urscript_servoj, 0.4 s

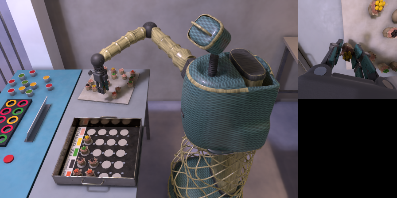R joints 111 73 70 115 96 88 -98, 635 -418 111, 1 0 -100, -66 -75 -1, 35. Torso joints 547. Base. Camera 531 1079 1261, -10 -75 -65, -98 18 -5
servoj([1.9451, 1.2701, 1.2282, 2.0123, 1.6717, 1.5289, -1.7021])
rq_move(175)
set_torso([0.547])
set_base([0.000, 0.000, 0.0000])

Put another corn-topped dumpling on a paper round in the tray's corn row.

servoj([1.9270, 1.1062, 1.2686, 2.0303, 1.7210, 1.5069, -1.6571])
set_base([0.000, 0.000, -0.0006])
